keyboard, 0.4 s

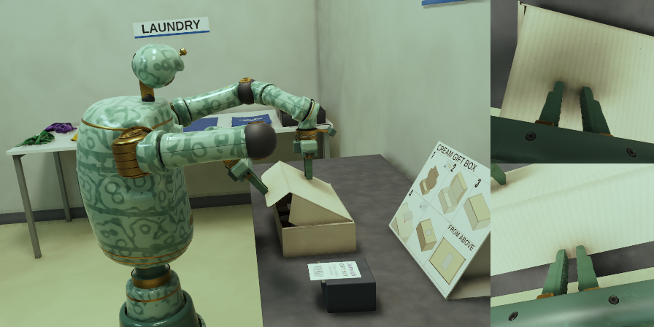R 17 477 1377, 61 79 1, 1 0 -100, 13. L 168 477 1487, 0 100 -1, 2 -1 -100, 24. Base. Camera 638, -2 27 96, 100 8 0

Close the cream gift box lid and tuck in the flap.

R> d1 f1 w1
